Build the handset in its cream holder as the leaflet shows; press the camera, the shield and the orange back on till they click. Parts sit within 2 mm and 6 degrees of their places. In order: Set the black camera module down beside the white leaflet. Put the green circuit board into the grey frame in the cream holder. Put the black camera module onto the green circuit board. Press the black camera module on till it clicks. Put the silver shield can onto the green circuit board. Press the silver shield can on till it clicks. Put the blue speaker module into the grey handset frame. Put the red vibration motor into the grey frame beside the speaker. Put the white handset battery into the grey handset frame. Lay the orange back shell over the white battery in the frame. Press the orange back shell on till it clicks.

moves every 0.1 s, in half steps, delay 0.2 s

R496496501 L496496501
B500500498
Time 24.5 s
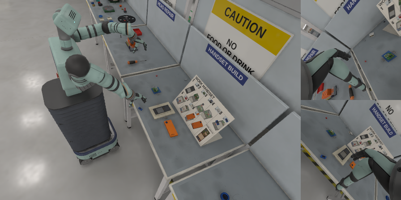C549 R494712418500600500587500550081t513490603i518589604m503590605e434613381 L492681522500600500413500450081t513510603i518411604m503410605e425662564

B501498492
B503496484
B504495476
B505493468
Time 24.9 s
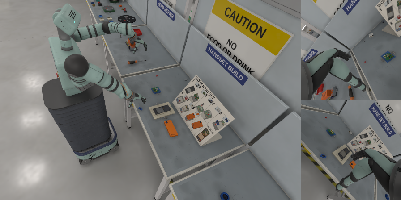C549 R493712415500600500588500548081t513490603i518589604m503590605e432613379 L494681519500600500412500452081t513510603i518411604m503410605e429662563

B507491460
B508490453
B508488447
B509486441
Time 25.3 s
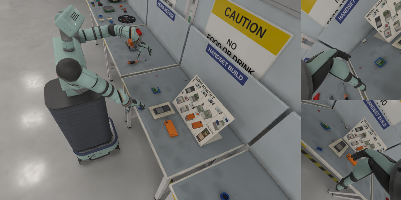C549 R490712400500600500593500537081t513490603i518589604m503590605e425613371 L504681503500600500407500463081t513510603i518411604m503410605e444662554

B510485436
R498498499 B511485431
L498498500 B511484427
B512483424
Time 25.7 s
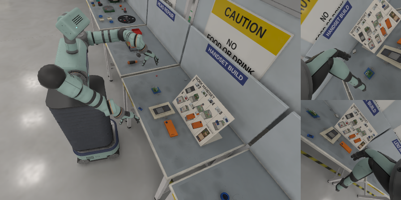C549 R483712379500600500598500521081t513490603i518589604m503590605e416613362 L513681478500600500402500479081t513510603i518411604m503410605e460661541

B512482421
B512481419
B512481418
B513481419
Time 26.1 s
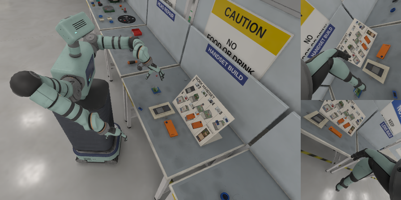C549 R466712351500600500600500497081t513490603i518589604m503590605e398613352 L520681441500600500400500503081t513510603i518411604m503410605e482662515

B513482419
B512482421
B511482423
B511483427
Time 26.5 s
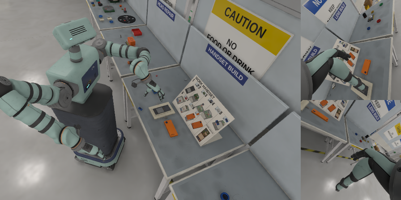C549 R440713325500600501595500470081t513490603i518589604m503590605e371613344 L515681396500600500405500530081t513510603i518411604m503410605e501662474

B511485430
B510486435
B509486440
B509488446
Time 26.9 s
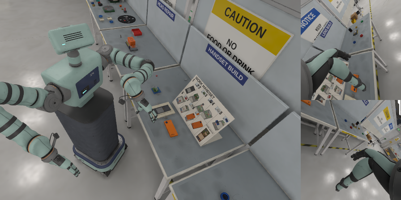C549 R417713312500600501588500452081t513490603i518589604m503590605e356613344 L505681367500600501412500548081t513510603i518411604m503410605e506662450

B508490452
B506491459
B505492467
B504494474
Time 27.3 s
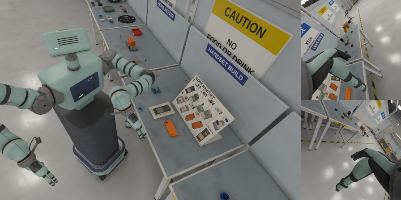C549 R397713304500600501579500438081t513490603i518589604m503590605e341613346 L493681345500600500421500562081t513510603i518411604m503410605e507662425

B503496482
B502498490
hold
hold
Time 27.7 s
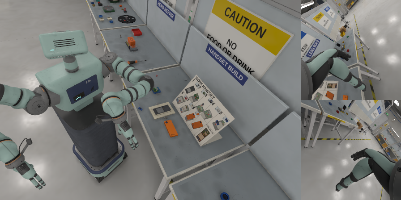C549 R387713302500600500574500433081t513490603i518589604m503590605e333613348 L486681335500600500426500567081t513510603i518411604m503410605e505662412

hold
hold
hold
hold
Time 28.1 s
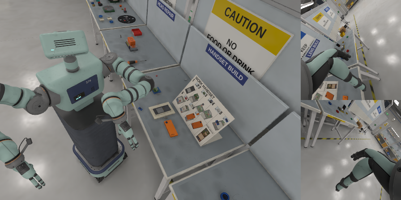C549 R388712302500600500574500433081t513490603i518589604m503590605e333613348 L486681336500600500426500567081t513510603i518411604m503410605e505662412

Li499500500m500504500
Li498500500m500524497
Li496500500m501545480
Li496500500m501545466
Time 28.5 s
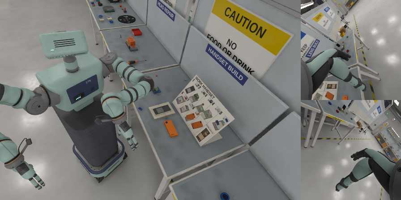C549 R387713302500600500574500433081t513490603i518589604m503590605e333613348 L486681335500600500426500567081t513510603i517411604m503413605e505662412

Lm501528462
Lm500509477
Lm501503489
Lm501501496
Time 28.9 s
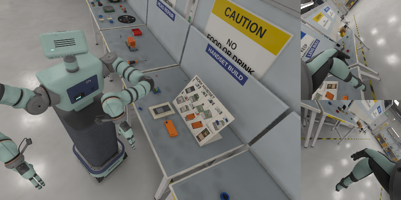C549 R387712302500600500574500433081t513490603i518589604m503590605e333613348 L486681336500600500426500567061t513510603i513412604m505462569e505662412

L501498506t500498501i500502501
L512502518t500493501i500508501
L528510534t500488501i500512501
L548520559t500488501i500512500
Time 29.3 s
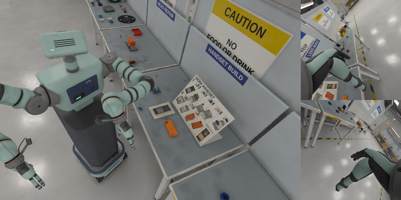C549 R387712302500600500574500433081t513490603i518589604m503590605e333613348 L486681336500600500426500567059t513510603i513413605m506463563e505662412

L565528577i500511500e554538574
L572534590t500494499i500511500e553546586
L574538598t500497498i500512500e550548601
L572540600504502499500t500493499i500511500e541546607
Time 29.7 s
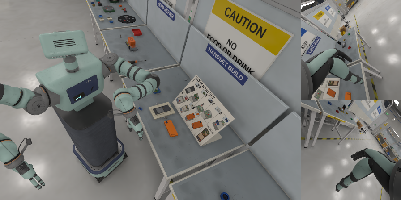C549 R388712302500600501574500433081t513490603i518589604m503590605e333613348 L498687349500600500426500567038t513496606i513429606m506463563e515667424

L568540601507506496500t500490500i500505500e529548610
L565540602508512492500t500489500i500504500e520546612
L563540605510516490500t500496500e508544615
L561542605514518489500t500492499i501512497m500500499e500542615
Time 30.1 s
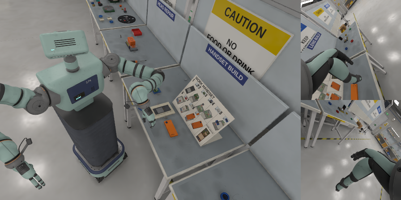C549 R388712302500600500574500433081t513490603i518589604m503590605e333613348 L514696371502600502428500570024t513488605i513440606m506463563e524677447

L559542605513520487500t500499500i500501500e488536618
L555544606513522485500t499496500i499498500e477534622
L552542609512522483500t501486497i501510497m500500499e467524623
L548544610512524481500t500498500i500497500m500500501e455518623
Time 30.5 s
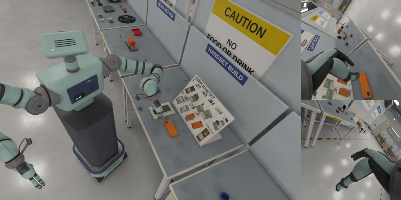C549 R388712302500600500574500433081t513490603i518589604m503590605e333613348 L527706394512599509440500580015t513482604i514446605m506463562e524687473

L546544610512524481500e444508622
L542544611512524481500i499492502e433502618
L538546612512524479500e422508608
L532546614510524479500e412518598
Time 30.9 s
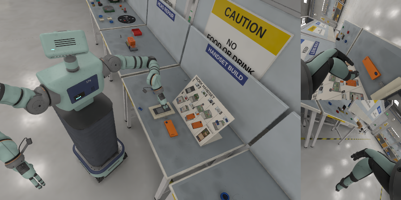C549 R388712303500600500574500433081t513490603i518589604m503590605e333613348 L538715418528595513455501589013t513479604i513443605m506463563e514690501

L531546616510524479500e403528586
L529548618508522480500e398534573
L525548619506522480500e395532561
L520546623506520482500e397524550
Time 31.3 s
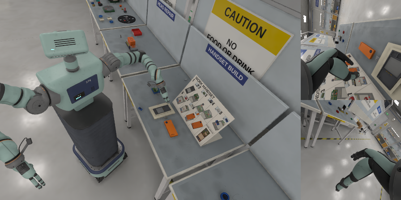C549 R388712303500600500574500433081t513490603i518589604m503590605e333613347 L547725443545588512473501596015t513480604i513442606m506463563e494694524

L514544624504518483500
L510544623504516483500
L506544622503514485500e423510522
L501538611502510491500e439518510
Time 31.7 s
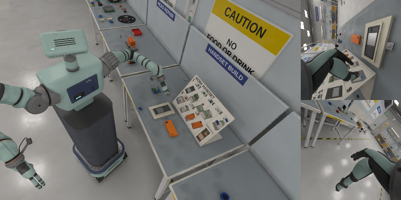C549 R388712303500600500574500433081t513490603i518589604m503590605e333613347 L552736469558581506488501599015t513480604i513442606m506463563e472699535

L498530597
L495522575
L494516553
L496506526
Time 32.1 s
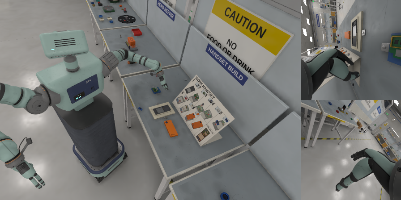C549 R388712303500600500574500433081t513490603i518589604m503590605e333613347 L552743493563578503494501600015t513480604i513442606m506463563e458702538

L497500507502500500500
hold
hold
hold
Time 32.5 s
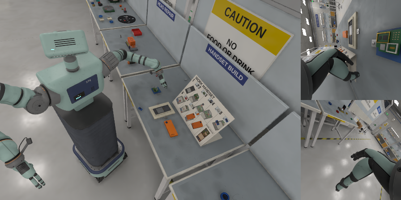C549 R388712303500600500574500433081t513490603i518589604m503590605e333613347 L551745498563578503494500600015t513480604i513442606m506463563e455703538

hold
L500496498
L500494498
hold
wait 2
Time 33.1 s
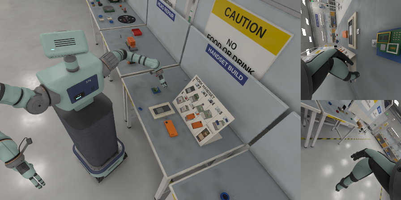C549 R388712303500600500574500433081t513490603i518589604m503590605e333613347 L551745498563578504494500600015t513480604i513442606m506463563e455703538

B502503500
B508511500
B517523500
B525534500
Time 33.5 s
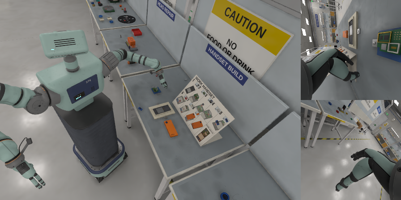C549 R388712303500600500574500433081t513490603i518589604m503590605e334613348 L552744498563578504494500600015t513480604i513442606m506463563e456703538

B530541500
B532544500
B530541501
B525534501
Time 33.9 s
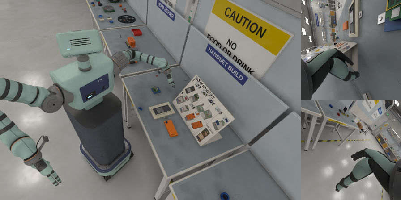C549 R408712307500600500574500433081t513490603i518589604m503590605e351613351 L571745501563578504494500600015t513480604i513442606m506463563e473703541

B517523500
B508510500
hold
hold
